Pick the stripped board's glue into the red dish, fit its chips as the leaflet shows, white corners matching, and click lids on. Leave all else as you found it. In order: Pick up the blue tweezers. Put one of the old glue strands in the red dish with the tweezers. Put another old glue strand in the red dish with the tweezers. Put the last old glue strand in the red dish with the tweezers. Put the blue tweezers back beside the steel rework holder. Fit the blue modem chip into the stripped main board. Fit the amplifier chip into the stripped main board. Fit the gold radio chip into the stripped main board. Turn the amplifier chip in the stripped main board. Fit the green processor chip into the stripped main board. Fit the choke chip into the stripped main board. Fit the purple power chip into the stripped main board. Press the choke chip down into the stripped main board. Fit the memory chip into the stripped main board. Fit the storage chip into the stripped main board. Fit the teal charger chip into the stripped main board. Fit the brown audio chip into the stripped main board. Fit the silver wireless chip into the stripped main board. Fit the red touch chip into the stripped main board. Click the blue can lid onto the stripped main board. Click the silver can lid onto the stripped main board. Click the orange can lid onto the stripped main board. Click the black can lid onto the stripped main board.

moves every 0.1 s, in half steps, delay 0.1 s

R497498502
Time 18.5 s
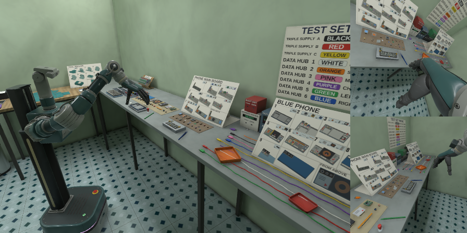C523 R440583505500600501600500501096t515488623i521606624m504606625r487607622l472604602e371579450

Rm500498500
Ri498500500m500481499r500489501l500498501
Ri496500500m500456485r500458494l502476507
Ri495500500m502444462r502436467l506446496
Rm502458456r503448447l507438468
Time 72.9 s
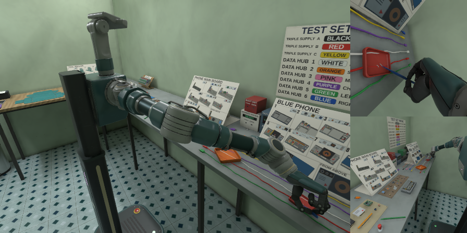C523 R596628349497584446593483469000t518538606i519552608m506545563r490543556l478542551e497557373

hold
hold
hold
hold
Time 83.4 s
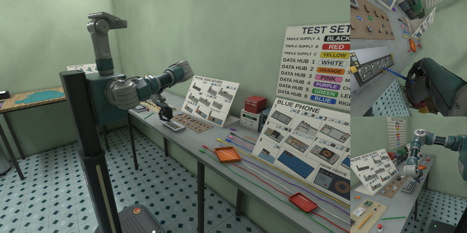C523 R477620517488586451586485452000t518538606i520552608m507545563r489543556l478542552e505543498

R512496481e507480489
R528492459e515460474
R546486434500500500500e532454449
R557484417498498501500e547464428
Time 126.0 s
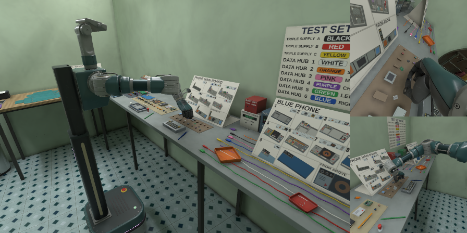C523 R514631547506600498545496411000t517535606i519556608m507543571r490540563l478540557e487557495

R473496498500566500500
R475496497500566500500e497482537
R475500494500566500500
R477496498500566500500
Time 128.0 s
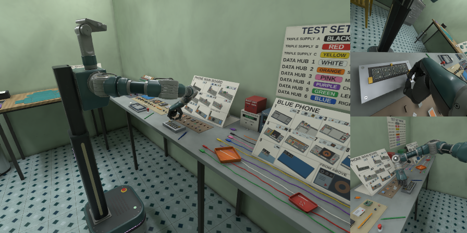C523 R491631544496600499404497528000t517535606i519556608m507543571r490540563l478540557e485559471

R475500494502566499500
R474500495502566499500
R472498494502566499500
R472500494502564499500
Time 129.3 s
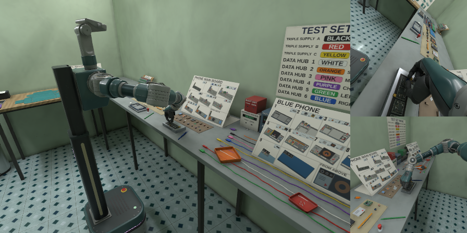C523 R483633542498600503450496587000t517535606i518556608m507543571r490540563l478540557e476558448

hold
hold
R497500502t500501500i500499500
Rt500499500i500501500
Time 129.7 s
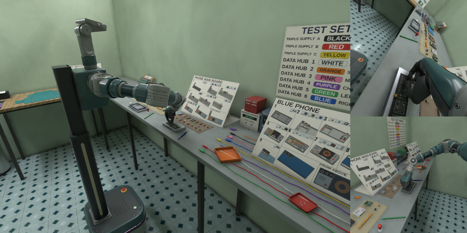C523 R483633542498600503454496588000t517535606i518556608m507543571r490540563l478540557e475558448

Rt500498500i500502500
Rt500497500i500503500
Rt500497500i499505500m500500501r500500501l500500501
Rm500500502r500500502l500500502
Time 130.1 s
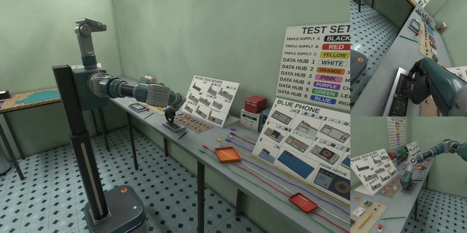C523 R483633542498600503454496588004t517533606i518559608m507543571r490540563l478540557e475558448

hold
Rm499500502r500500502
hold
R498496501m500500501l501499501
R498490501
R501486502
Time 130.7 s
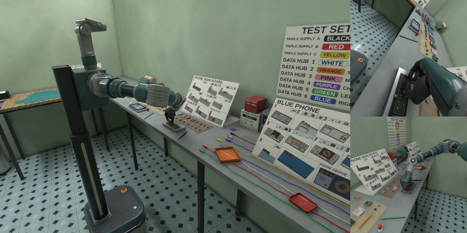C523 R483633542498600503454496588006t517532606i518562608m506543574r490540566l479539559e475558448

R499488503
hold
hold
hold
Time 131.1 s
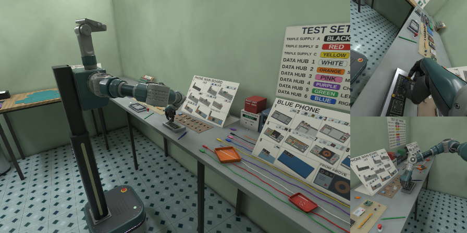C523 R483631542498600503454496589006t517532606i518562608m507543574r490540566l479539559e475557448

R501498506500484500500t500501500i500498499
R504498514500468500500t501504499i501496498m500500499r500500499l500500499
R508498521500452500500t500501500i500498499m500500501r500500501l500501500e529504557
R506500520500442500500t501503499i501497499m500500499r500500499l500500499e532504570
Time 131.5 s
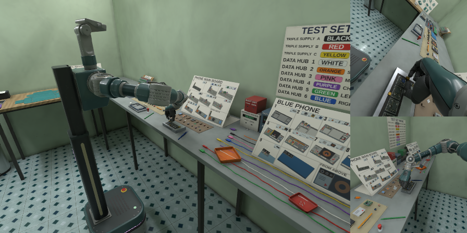C523 R484631544497600502438496578002t517534606i518559607m507543573r490540565l479539559e479558454

R507498522500436500500t500499501i500501501m500500501r500500501l500500501
R506500520500436500500
R507500519500436500500
R507502519499436498500
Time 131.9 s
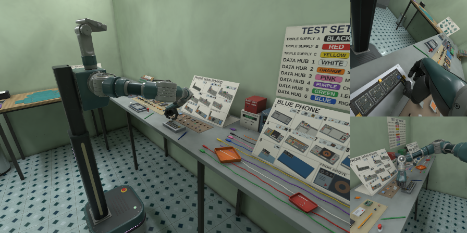C523 R486631549496600501410496543003t517534607i518560608m507543574r490540566l479539560e484559469

R506500520499434498500
R506500520497434499500
R506500520497436499500
R506502520499436498500
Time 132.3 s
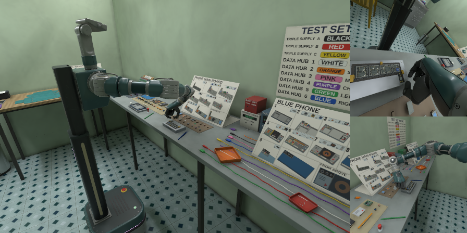C523 R488632553496600498400496499004t517533607i518560608m507543574r490540566l479539560e487560486

R506502520499436498500
R506500520499436498500
R506500520499436498500e494492574
R506500517499436498500
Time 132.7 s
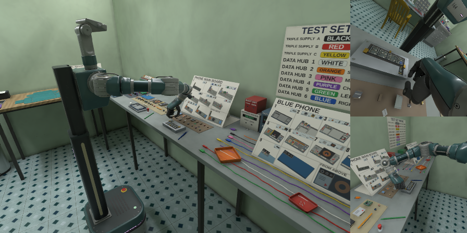C523 R489632556498600497411497455004t517533607i518560608m507543574r490540566l479539560e486560500

R506500517497436499500
R506502517497436499500
R504502518499436498500e488478557
R504500518499436498500e487472548
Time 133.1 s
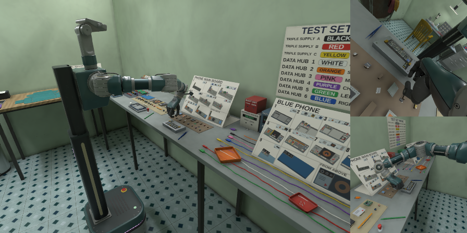C523 R491633560500600495439496421004t517533607i518560608m507543574r490540566l479539560e484558512

R506498517499436498500e489480542
R506500517500436500500e491486534
R506502517500436500500
R506500517499436498500
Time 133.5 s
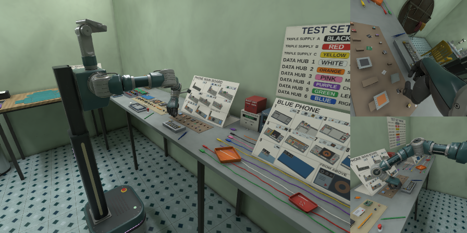C523 R493632564503600496480496402004t517533607i518560608m507543574r490540566l479539560e482553519

R503504517499436498500
R506502517500438500500
R506504517500442500500
R506508517502448499500
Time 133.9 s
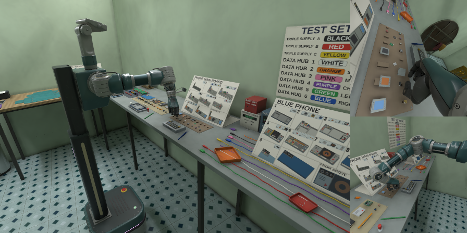C523 R495633567505600497524496403004t517533607i518560608m507543574r490540566l479539560e482551521

R505514511501468497500
R501518506
hold
R498506501500500500500
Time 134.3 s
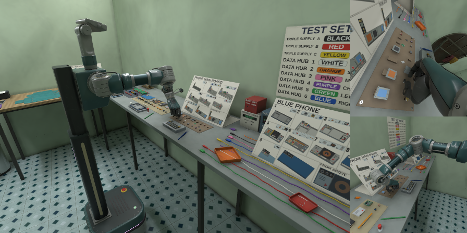C523 R496636569506600498537495407004t517533607i518560608m507543574r490540566l479539560e481551522

hold
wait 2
R497508502
R497516502
R497518502
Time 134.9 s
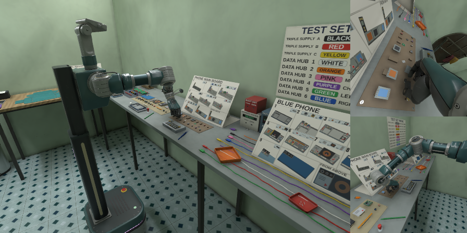C523 R496638569506600498537496407004t517533607i518560608m507543574r490540566l479539560e481553522

R497514502
R497508502501500502500
hold
hold
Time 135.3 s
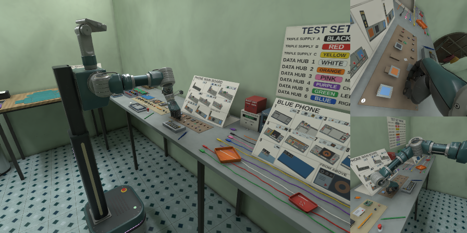C523 R496640570505600498537496407003t517534606i518560607m507543574r490540566l479539560e481554523

hold
Rt500504501i500496501
hold
Ri500495501
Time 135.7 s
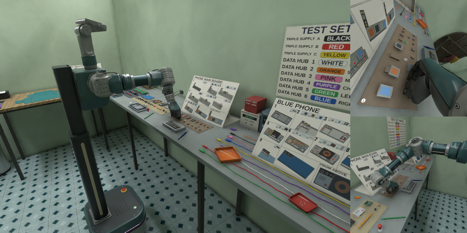C523 R496640570505600498537496407000t517536606i518558608m507543574r490540566l479539560e481554523

Rt500499500i500499500
Rt501501498i501497498m500500498r500500498l500500498
Rm500500497r500500497l501500497
Rt501502499m500500497
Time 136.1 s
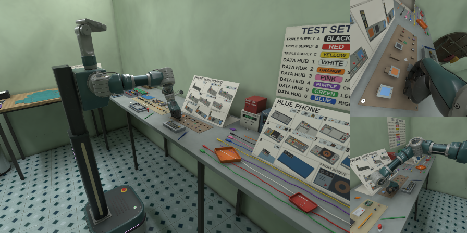C523 R496640569505600498537496407000t517535605i519558607m507543572r490540565l479539558e481554523

Rm500500497r500500497l501501497
hold
Rm500500497r500500497l500500498
Rm500500497r500501498l500501498
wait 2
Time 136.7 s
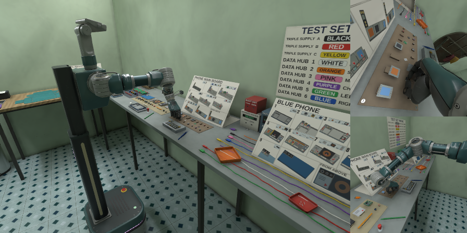C523 R496640569505600498537496407000t518535605i519558607m507543567r490541560l479541554e481554523

R497498499t500502500m500501499r500501499
R497490499i500498500m500501500
R497480499t500501500m500500501r499500500l500499501
R496476500m500500502r500500501
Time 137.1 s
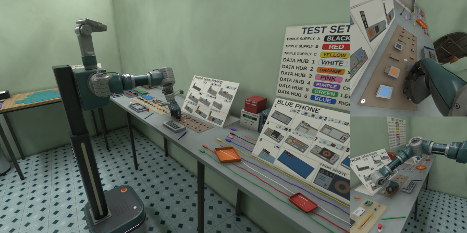C523 R496638569505600498537496407000t518535606i519557608m507544567r490541560l479541554e481553522

R496482500i500499499r500500502l500499502
Rm500500502
hold
Rr500500501
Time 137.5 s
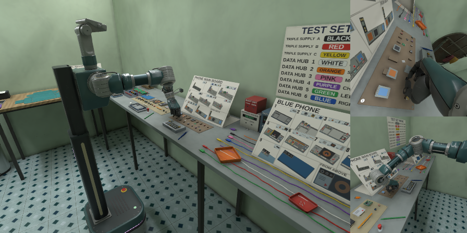C523 R496636569505600498537496407000t518535606i518557608m507544569r490541562l478540556e481551522

Ri500499500m500500501l501500501
R497492499
R497480499
R489474483500498500500
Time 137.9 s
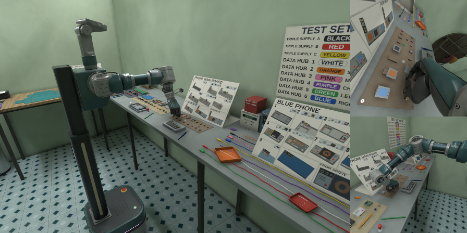C523 R496634569505600498537496407000t518535606i518557608m507544570r490541562l479540557e481550521

R474476455498496501500
R459482427498492501500
R450490409498490501500
R447496404498488501500
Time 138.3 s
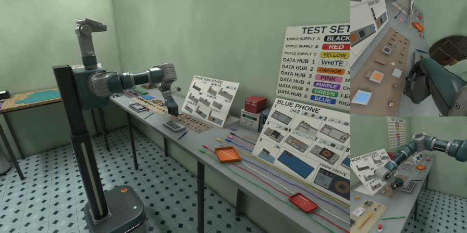C523 R489631557505600498542496409000t518535606i518557608m507544570r490541562l479540557e485546510

R447500408498490501500e510484433
R456498426498492501500
R468500445498494501500
R481504465498496501500
